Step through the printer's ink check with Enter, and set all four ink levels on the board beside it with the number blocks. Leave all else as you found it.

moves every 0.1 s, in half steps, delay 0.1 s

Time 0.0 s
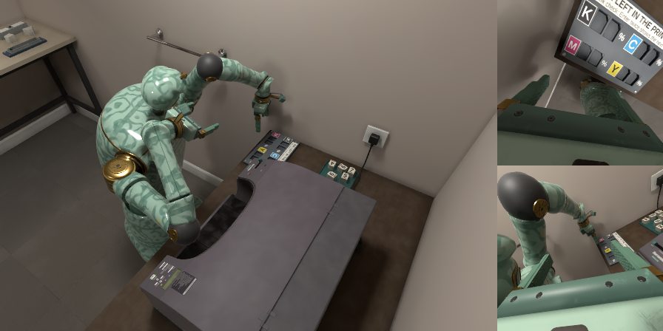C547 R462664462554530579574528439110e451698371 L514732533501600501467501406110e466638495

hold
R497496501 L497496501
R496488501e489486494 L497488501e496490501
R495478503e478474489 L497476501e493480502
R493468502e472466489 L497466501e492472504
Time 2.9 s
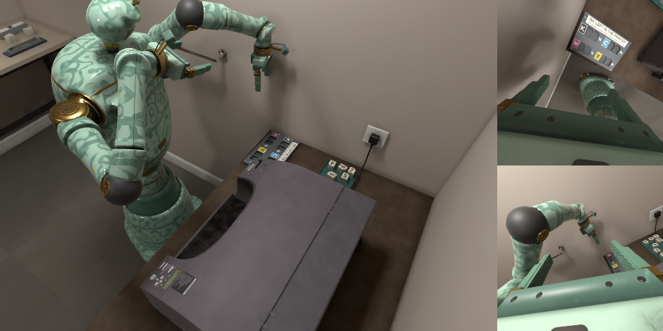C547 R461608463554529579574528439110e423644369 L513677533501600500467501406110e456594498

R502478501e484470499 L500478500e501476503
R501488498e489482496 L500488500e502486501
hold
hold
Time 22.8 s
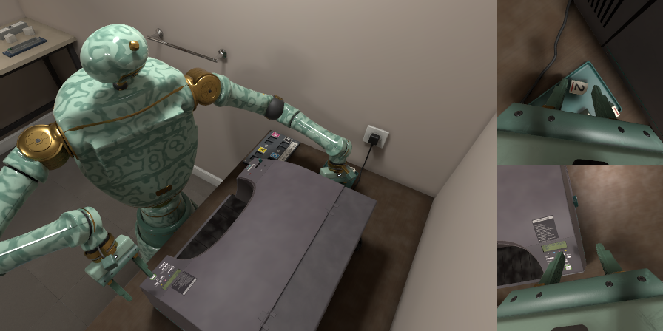C547 R431692325545584470445500417060e337661329 L581747433504594466401499488046e523683495

L498522499
L500512500
L499504502
hold
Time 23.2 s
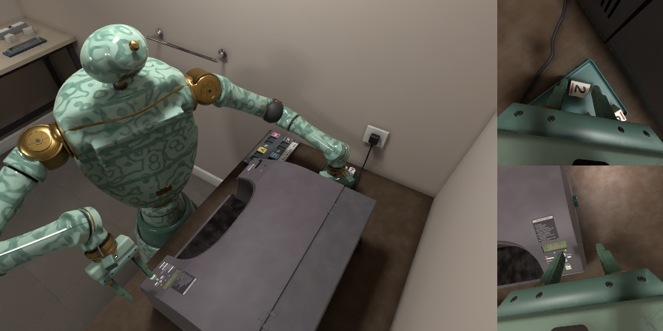C547 R431692325545585470445500417060e337661329 L581752433504594466401500488046e522685493

L500500500500500500460
L500500500500500500460
L498500499500500500460
L499498502500500500490
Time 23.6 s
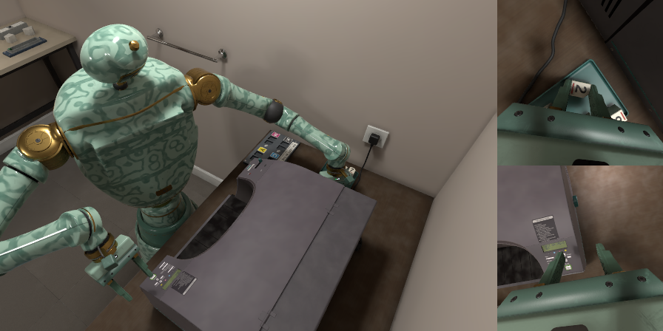C547 R431692325545584470445500417060e337661329 L581752433504594466401500488033e522685493

L499498502500500500490
L500500500500500500490
hold
hold
hold
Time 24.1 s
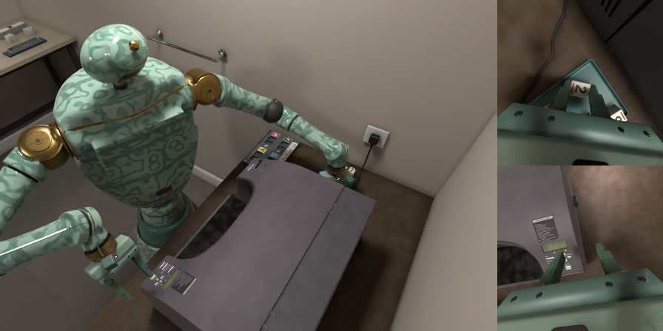C547 R431692325545584470445500417060e337661329 L581752433504594466401500488033e522685493

hold
L500480500
L499462504500498500500
L493450516500488500500
L483448532498474499500
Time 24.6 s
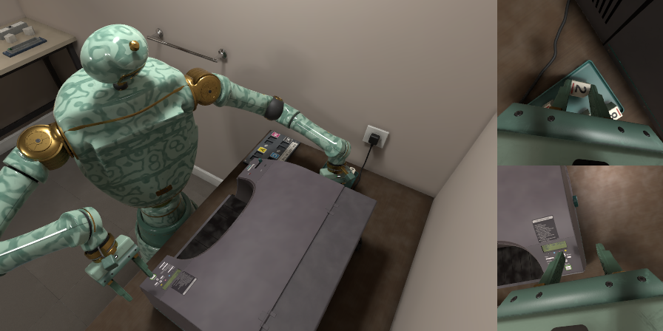C547 R431692325545585470445500417060e337661329 L581747434505594467401500487033e522683495

L470458553499454502500
L458470570499438502500e466458592
L453480579499430502500e446480588
L451486585499428502500e435496578
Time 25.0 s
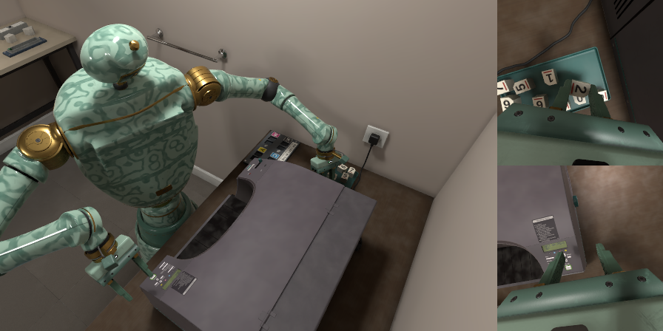C547 R431692325545585470445500417060e337661329 L574739446517594470413500451033e519674513

L452490588499426502500e428506567
L454492590500424500500e423514555
L454496590502424501500e424518545
L452498589502424501500e425520537
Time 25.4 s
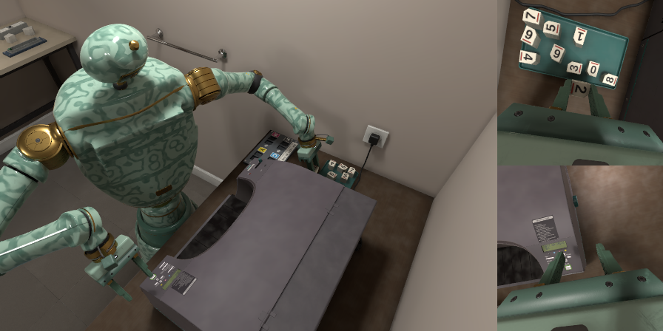C547 R431692325545584470445500417060e337661329 L564737464530594482451499413033e503674527

L452500589502422501500
L454502590502422501500
L454504590502424501500
L452506589500424500500
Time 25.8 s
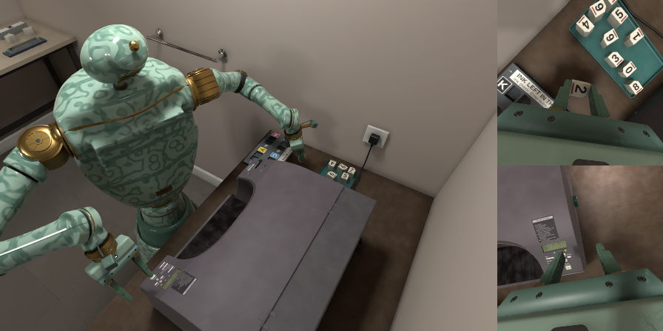C547 R431692325545584470445500417060e337661329 L554737482534594501505500400033e488678534

L449510591500424500500
L450512589501424503500
L453516586501426503500
L455520580502430501500
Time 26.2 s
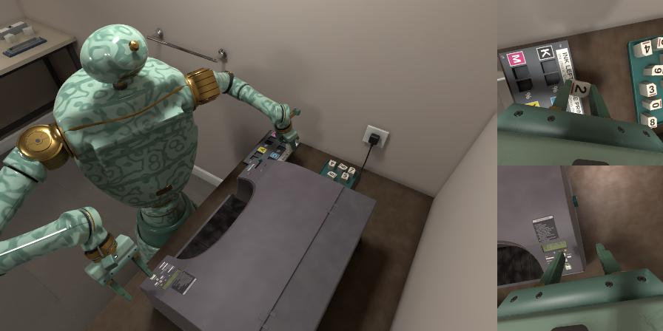C547 R431692325545584470445500417060e337661329 L544738500528594519556499417033e474680537

L464526564502444501500
L475530544500464500500
L487532521500482500500
L496530507
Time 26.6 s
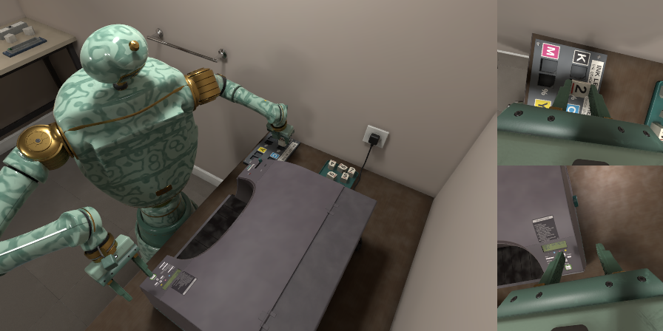C547 R431692325545584470445500417060e337661329 L537744512520594528582500442033e466683536

L500518500
hold
hold
hold
hold
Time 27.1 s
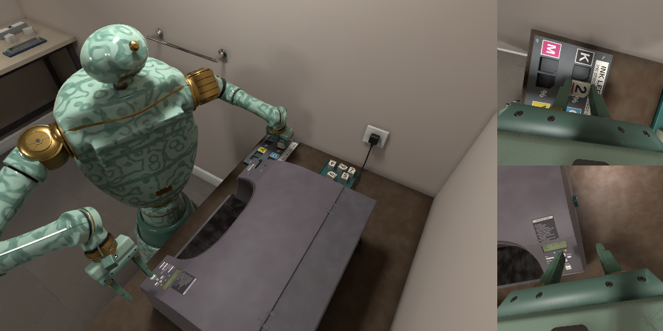C547 R431692325545584470445500417060e337661329 L537748512520594528582500443033e465685535

L496500499
L491502495
L494504494
L497504497
L503508505
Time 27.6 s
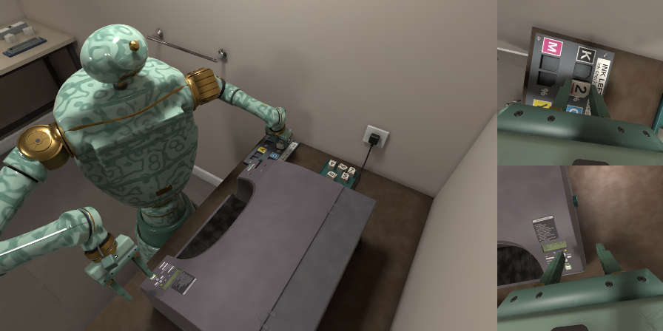C547 R431692325545584470445500417060e337661329 L536748511520594528582500443033e464685535

L505510510
L503514505
L498518499
L500518500
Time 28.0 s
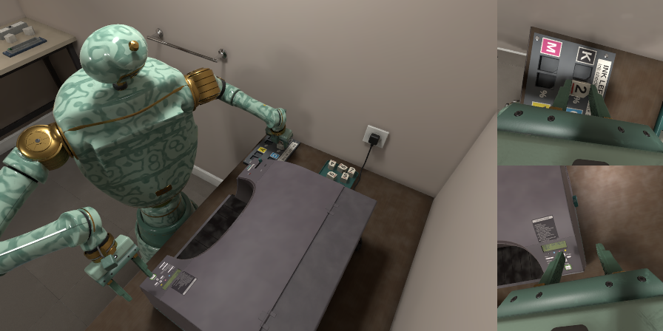C547 R431692325545584470444500417060e337661329 L536750512520594528582500443033e465686535

hold
hold
L499502502500500500510
L499502502500500500509
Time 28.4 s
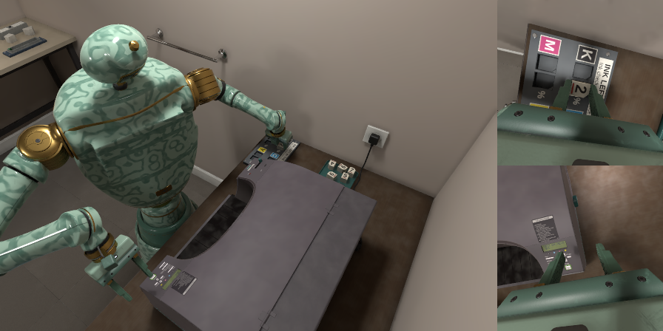C547 R431692325545584470445500417060e337661329 L536752512520594528582500443033e465687534

hold
hold
hold
hold
L500482500
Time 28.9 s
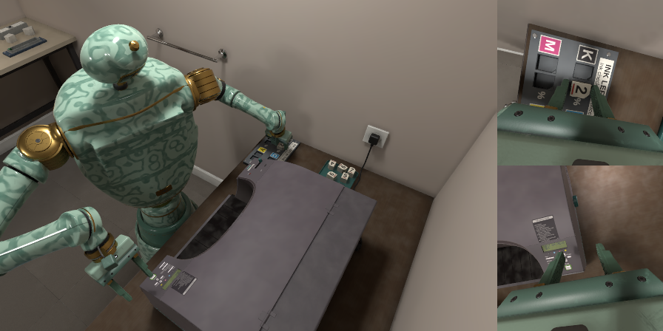C547 R431692325545584470445500417060e337661329 L536752512520594528582500443042e464687534

L503464497
L520454483499500502500
L542456467497500503493
L570464447494498504500
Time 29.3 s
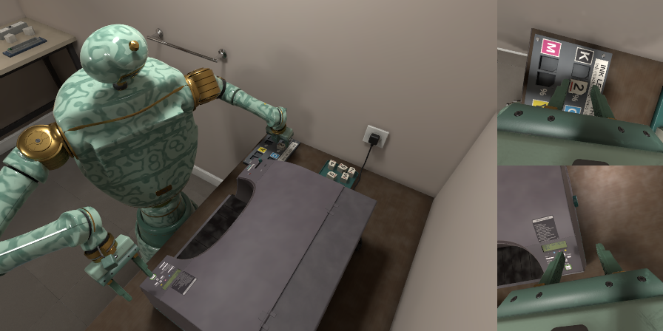C547 R431692325545584470445500417060e337661329 L538746511519594528582500443042e467685535

L589474434494498504500
L598480427494498504500
L599486423492498504500
L599492423492498504500
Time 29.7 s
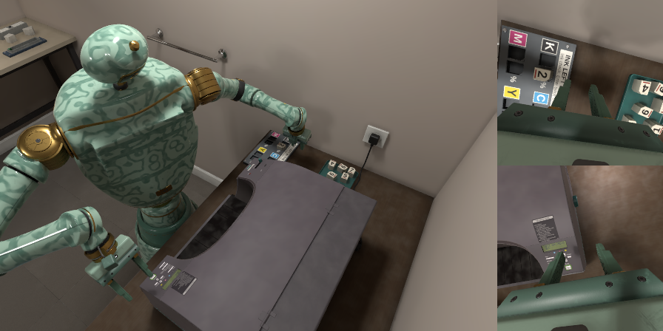C547 R431692325545584470445500417060e337661329 L555740498516595525583501444035e489685529

L599496423492498504500
L601500423491498503500e592490417
L601504423491498503500e580500402
L596510424491500503500e568506388
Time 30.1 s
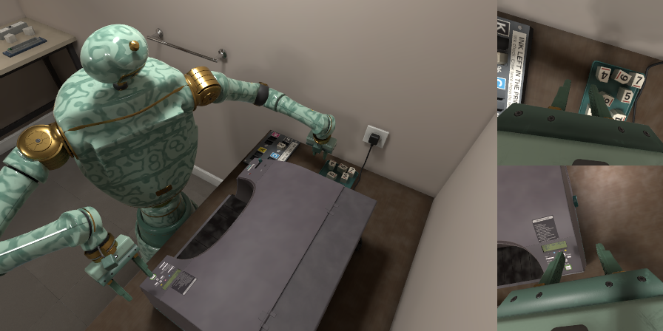C547 R431692325544584470444500417060e337661329 L577739482512597521584501446035e512682514

L590516431493500502500e556508379
L572520441494500500500
L551522454496500501500
L528524471
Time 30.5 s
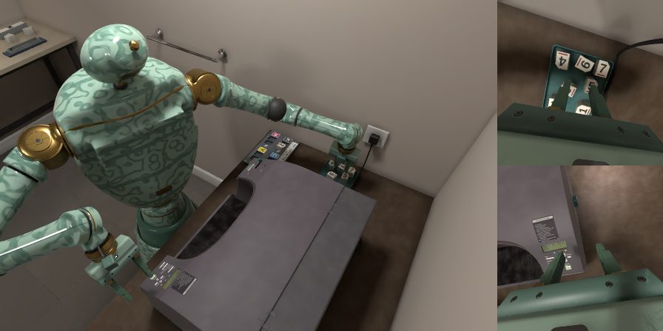C547 R431692325544585470444500417060e337661329 L596741468509598516585501447035e525682490

L513524485499502497500
L504518493
hold
hold
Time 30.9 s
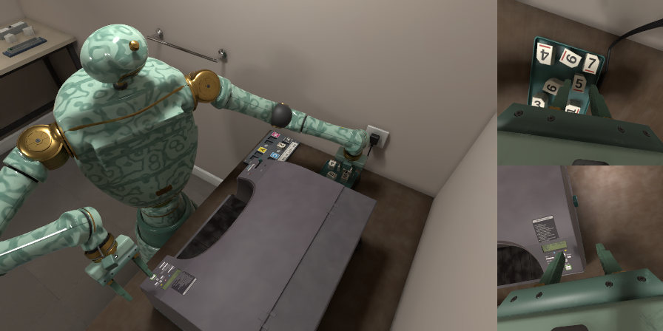C547 R431692325545584470445500417060e337661329 L600745464509598515585500447035e528681481

hold
L498500499
hold
hold
L501514504500498500500
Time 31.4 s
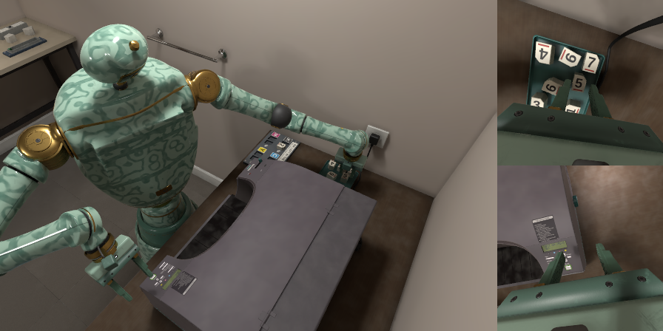C547 R431692325545585470445500417060e337661329 L600746464509598515585500447035e528681481

L501528509499496502500
L500532506
L499526502
L500516500
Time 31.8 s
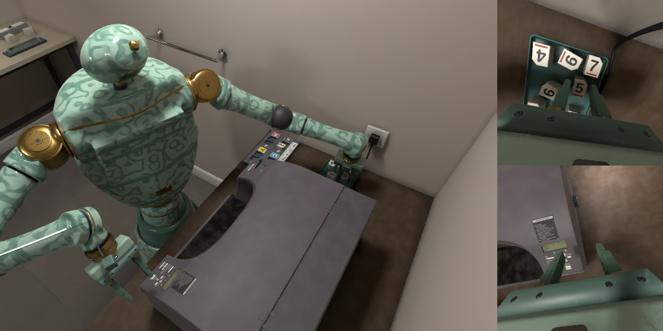C547 R431692325545585470445500417060e337661329 L600751465508599515586501449035e528681478

L500504500
hold
L500498500501500498465
hold
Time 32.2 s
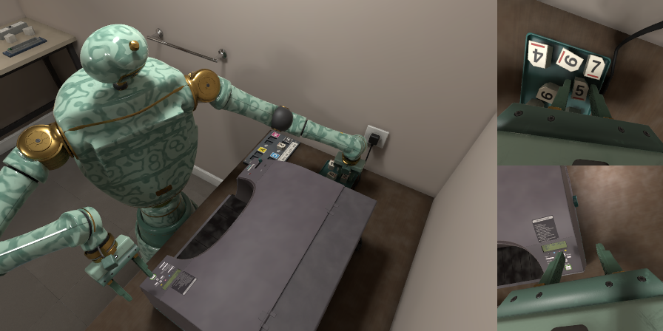C547 R431692325545585470445500417060e337661329 L600753465508599515586501448035e528681477

hold
hold
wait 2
L499482502
L497462503500502500500
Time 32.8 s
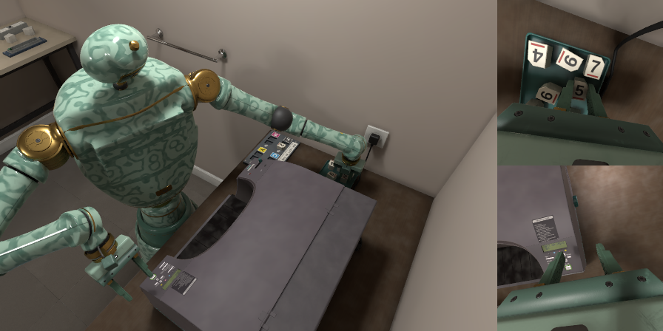C547 R431692325545585470445500417060e337661329 L601753465509598515586500448025e528682477

L482450509499510502500
L463446515497522501500
L438458524498538499500e457514606
L416470531500550500500e442514612
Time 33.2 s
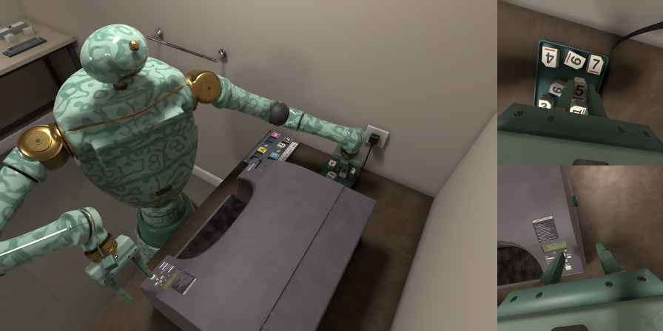C547 R431692325545585470445500417060e337661329 L597743467510599514581500442025e525683489

L403478538501558503500e432508612
L397484540501562503500e423504605
L393490539499564502500e413506593
L390494540500566500500e402510580
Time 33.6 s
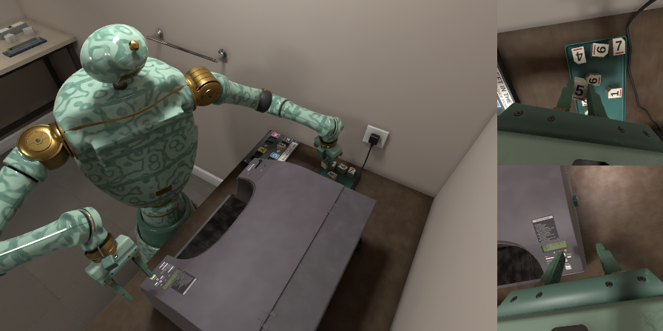C547 R431692325545585471445500417060e337661329 L577738473515598509551500414025e511685512

L391498542502566501500e396512567
L391502542502566501500
L391504542502566501500
L391508542500566500500
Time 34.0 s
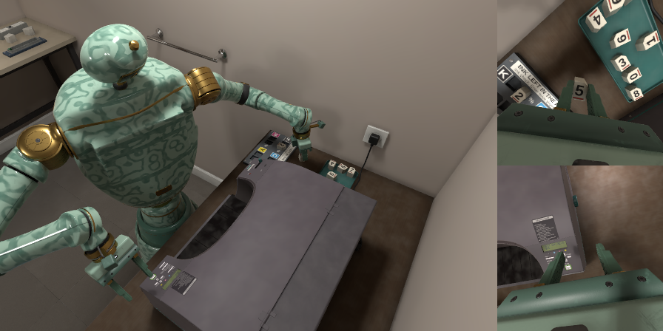C547 R431692325545585470445500417060e337661329 L554738482518598500504500400025e488687528

L394514541500564500500
L397520538502562501500e382490518
L419526530502550501500e403494506
L443532521499534502500e432500497
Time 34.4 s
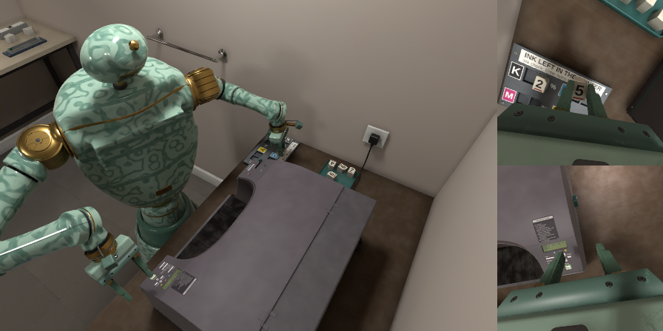C547 R431692325545584470445500417060e337661329 L531740490516598493457500410025e462686535

L469534511499518502500
L488532504
L497522501
hold
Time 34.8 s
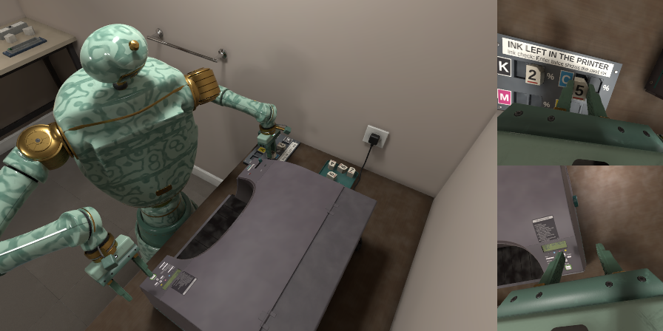C547 R431692325545584470445500417060e337661329 L523747493514599490443499418025e452687533

hold
hold
hold
L501500496500502500500
L502500492
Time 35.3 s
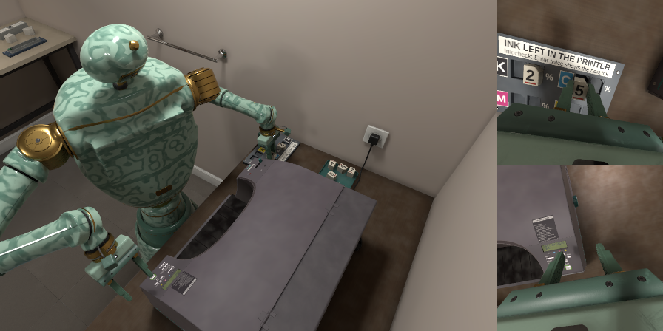C547 R431692325545584470445500417060e337661329 L523748492514599490443499418025e452687533

hold
L500502500
L497504501
L497506501
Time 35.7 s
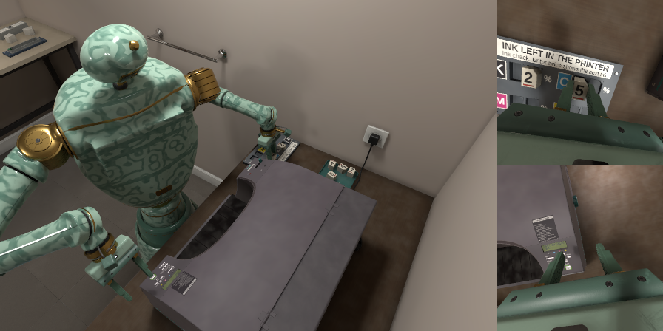C547 R431692325545584470445500417060e337661329 L523749492514599490443499418025e453688533

L503508499
L508512496
L504516499
L500518500
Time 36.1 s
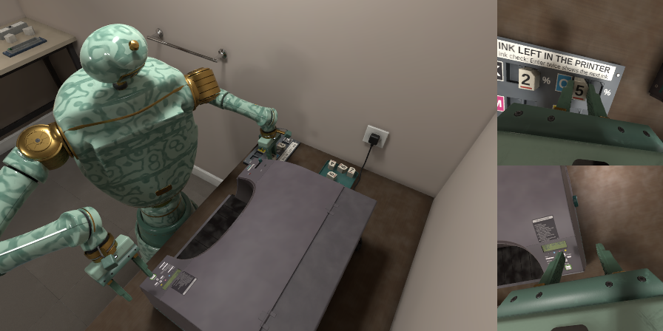C547 R431692325545584470445500417060e337661329 L524751491513599490443499418025e453689532

L500518500
L500506500
hold
hold
L500502500500500500510
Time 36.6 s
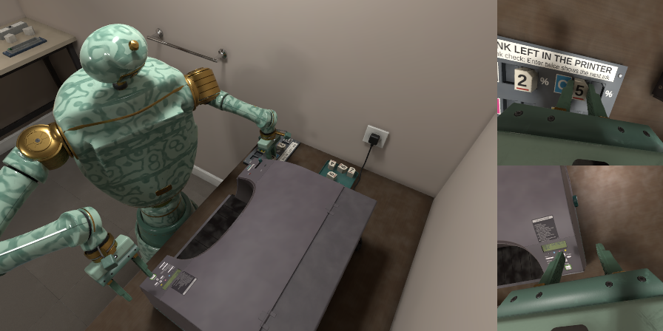C547 R431692325545584470445500417060e337661329 L524753491514599490443499418025e453690531

L500502500500500500509
hold
hold
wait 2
L500482500501500498500
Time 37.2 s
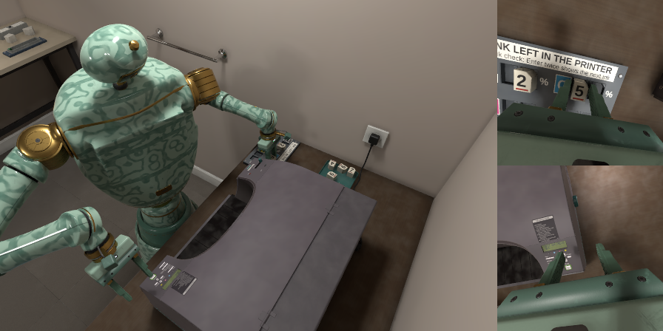C547 R431692325545584470445500417060e337661329 L524753491513599490443499418034e453690531

L504464499
L524454497502502501500
L549454491503504503504e569486514
L581462484503506505500
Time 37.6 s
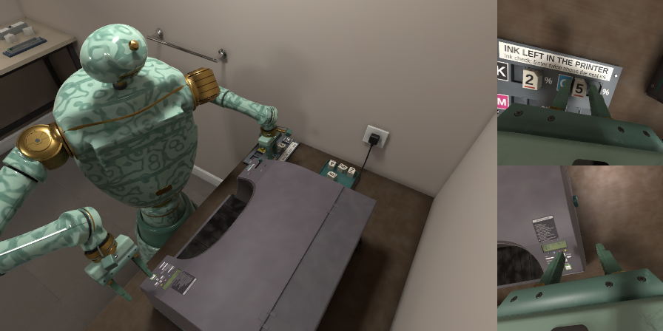C547 R431692325545584470445500417060e337661329 L526747491514599491442500418034e456687533

L605470480503508505500
L617478477504510506500
L619484476504510506500
L619490476504510506500e624482456
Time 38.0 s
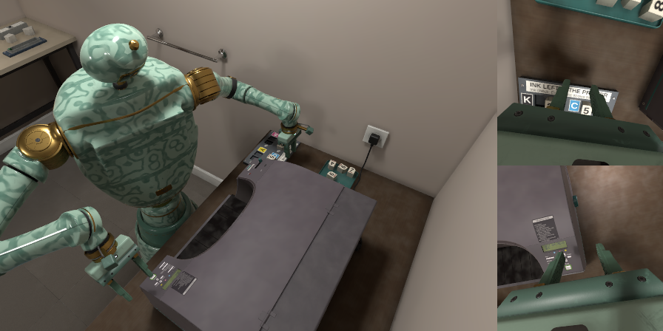C547 R431692325545584470445500417060e337661329 L546740487509599493438500422038e482684533

L619494476504510506500e615482443
L621500476504512506500
L619504478505512504500
L601508480504508501500
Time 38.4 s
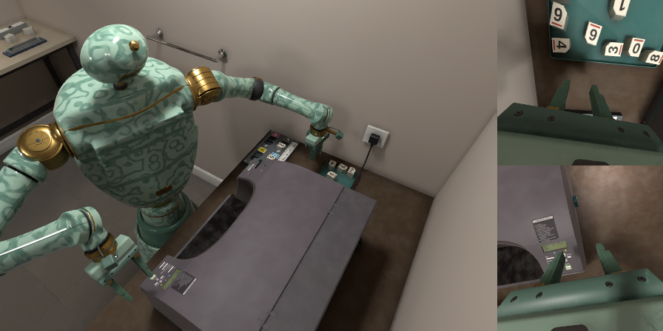C547 R431692325545584470444500417060e337661329 L573739482503600496432499427038e508678521

L585510486504506501500
L574512486502506501500
L565518488502506501500
L553524486502506501500
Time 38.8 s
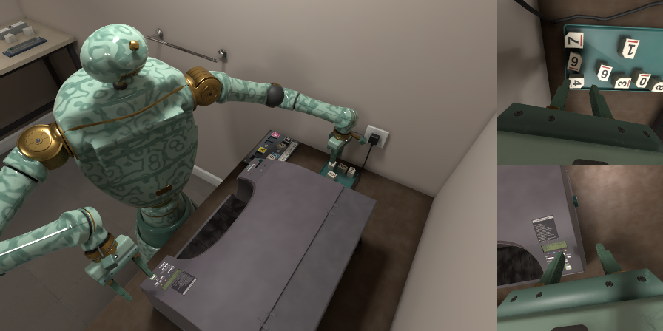C547 R431692325545584470444500417060e337661329 L592740480501600499428500430038e524675503

L533526488
L514526490503504499500
L504518495
hold
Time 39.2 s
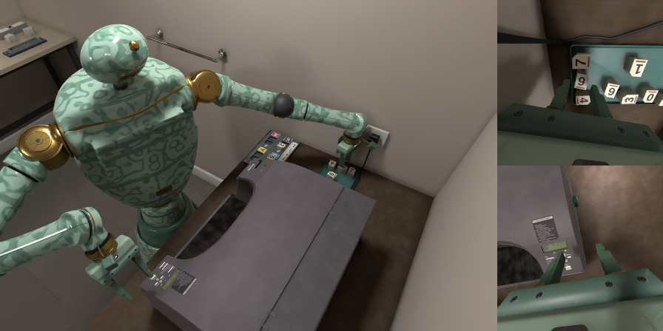C547 R431692325545585470445500417060e337661329 L600745478500600500426500432038e530675487

hold
hold
hold
L499502497
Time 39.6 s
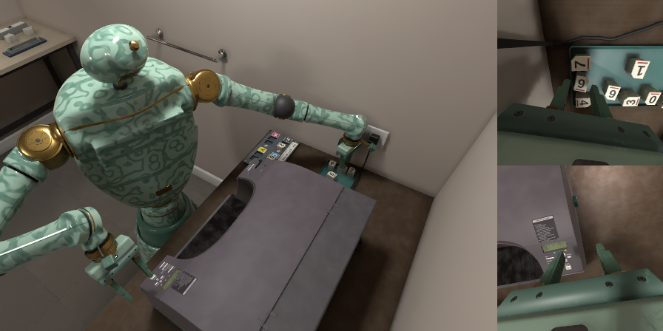C547 R431692325545585470445500417060e337661329 L601746478500600500426500433038e530675486

L497516495
L496530492
L497534495
L499530497
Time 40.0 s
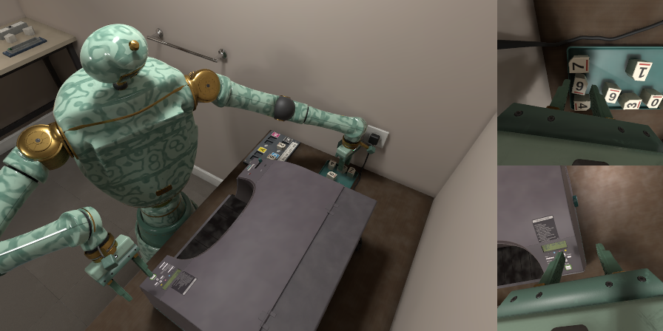C547 R431692325545585470445500417060e337661329 L600749477500600500426500433038e530676484

L500516500
hold
hold
L499498502502500501462
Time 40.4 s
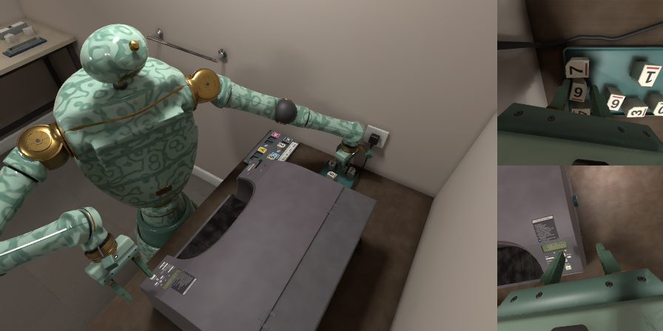C547 R431692325545585470445500417060e337661329 L600753477500600500426500433038e531675479

hold
L500500500
hold
hold
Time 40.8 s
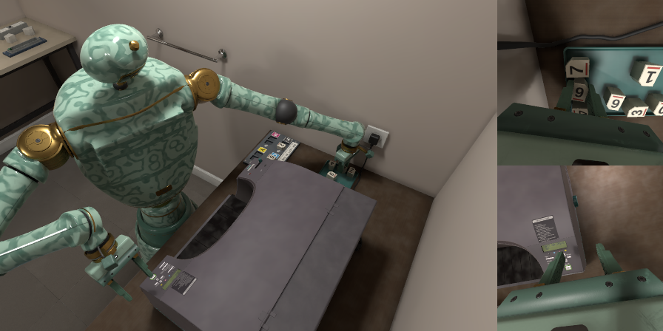C547 R431692325545585470445500417060e337661329 L600753477500600501426500433025e532674478

hold
L500482500
L497464501
L484452505498498499500
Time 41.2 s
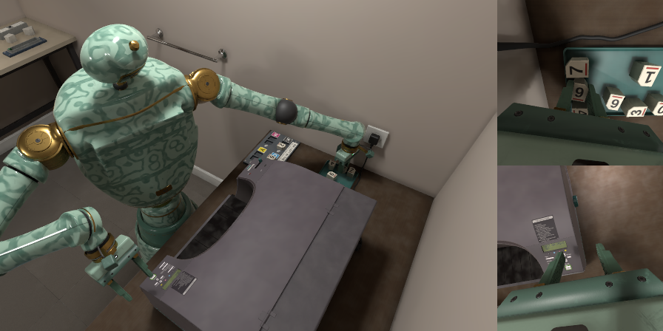C547 R431692325545585470445500417060e337661329 L600752476500600501426501433025e531675480

L468448508
L444458511499496502500
L427472512e451510593
L415480514499494504500e438524581
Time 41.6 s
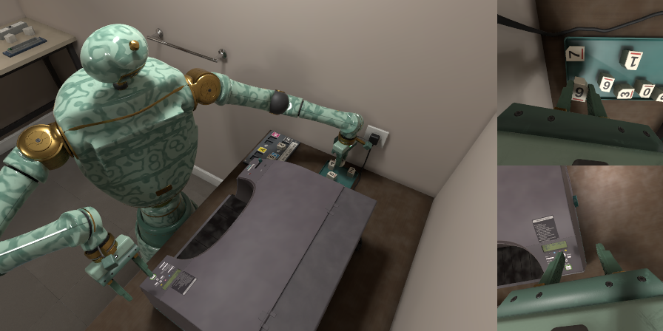C547 R431692325545585470445500417060e337661329 L594743478501600501427501431025e525677499

L401484520499492502500e429522582
L387486524499492502500e420514585
L380488526499492502500e413510579
L378492525499490502500e409510567
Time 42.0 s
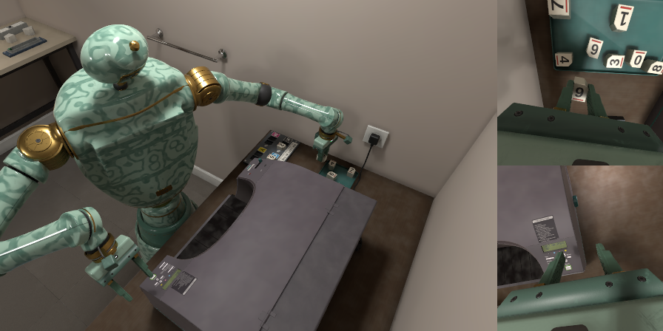C547 R431692325545585470445500417060e337661329 L573739481501600501430501428025e510681517

L378498525501490503500e405508557
L378500525501490503500e402506550
L378502525499492502500e398504542
L378506525499492502500e391502536
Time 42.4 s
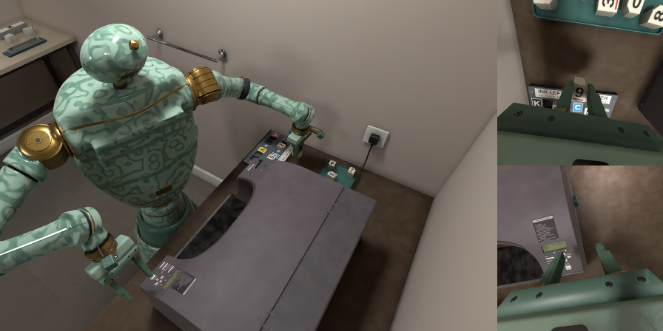C547 R431692325545585470445500417060e337661329 L547738486501600501435501424025e489683530

L379510524499490502500e386502526
L381512524499490502500e381498516
L388518522501492503500e379500505
L399524520501494503500
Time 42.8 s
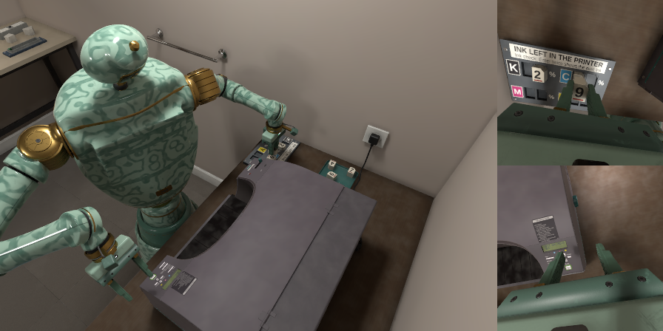C547 R431692325545585470445500417060e337661329 L521740491501600500440501420025e464683536

L426528514499494502500
L455532508
L480532504
L495526503
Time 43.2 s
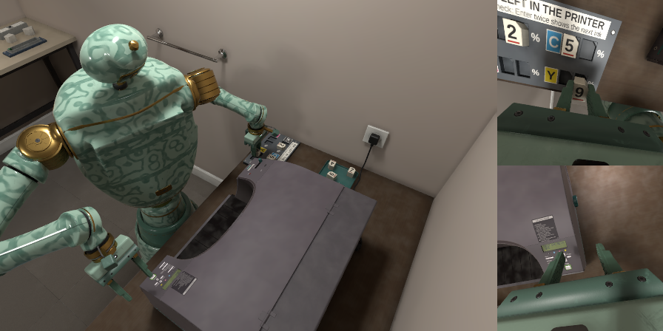C547 R431692325545584470444500417060e337661329 L505745494500600500443500418025e445684534

L499514502
hold
hold
hold
